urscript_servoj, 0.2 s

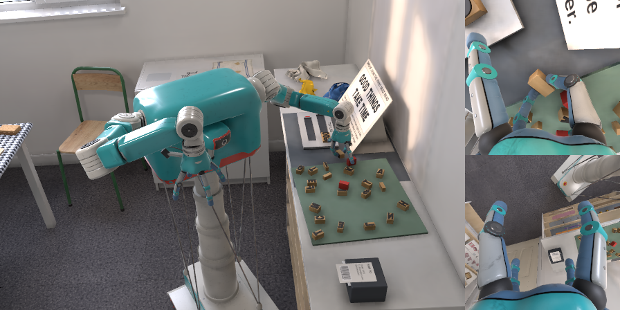R joints 99 53 -60 91 -72 110 154, 446 -183 439, -1 0 -100, 0 100 0, 126, tips 0 -73 123, 72 0 123, 0 72 123, -72 0 123. L joints -41 37 39 113 -126 94 61, 89 604 36, 0 0 -100, 10 100 0, 20, tips 0 16 123, 93 0 112, 0 -17 123, -94 0 111. Torso joints 547. Base. Camera 1445 -521 1288, -74 33 -58, 46 89 -8
servoj([1.7266, 0.9201, -1.0401, 1.5804, -1.2496, 1.9181, 2.6914]) # right
rq_move(0) # right
set_thumb([0.000, -0.073, 0.123]) # right
set_index([0.072, 0.000, 0.123]) # right
set_middle([0.000, 0.072, 0.123]) # right
set_ring([-0.072, 0.000, 0.123]) # right
servoj([-0.7209, 0.6476, 0.6753, 1.9794, -2.2073, 1.6460, 1.0610]) # left
rq_move(215) # left
set_thumb([0.000, 0.016, 0.123]) # left
set_index([0.093, 0.000, 0.112]) # left
set_middle([0.000, -0.017, 0.123]) # left
set_ring([-0.094, 0.000, 0.111]) # left
set_torso([0.547])
set_base([0.000, 0.000, 0.0000])

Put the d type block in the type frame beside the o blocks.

servoj([-0.7358, 0.6693, 0.7156, 2.0157, -2.1684, 1.6867, 1.0817]) # left
rq_move(244) # left
set_thumb([0.000, 0.012, 0.122]) # left
set_index([0.092, 0.000, 0.112]) # left
set_middle([0.000, -0.011, 0.122]) # left
set_ring([-0.091, 0.000, 0.112]) # left
set_base([0.000, 0.000, -0.0001])
